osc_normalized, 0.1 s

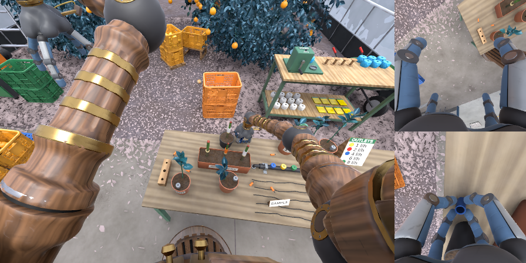R 774 -450 39, 10 -4 -99, -63 78 -9, 31, tips 0 -25 179, 26 0 179, 0 26 179, -26 0 179. L 720 378 756, 0 0 -100, 0 -100 0, 195, tips 0 110 179, 110 0 179, 0 -110 179, -110 0 179. Base. Camera 115 -12 1061, 61 -8 -79, -13 -99 0

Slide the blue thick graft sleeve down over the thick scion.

[0.000, 0.000, 0.000, 0.000, 0.000, 0.000, 0.78, 0.000, 0.010, 0.000, -0.012, 0.000, 0.000, 0.000, -0.008, 0.000, 0.008, 0.000, 0.000, 0.000, 0.000, 0.000, 0.000, 0.000, 0.000, -1.00, 0.000, 0.000, 0.000, 0.000, 0.000, 0.000, 0.000, 0.000, 0.000, 0.000, 0.000, 0.000, 0.000, 0.000, 0.000]
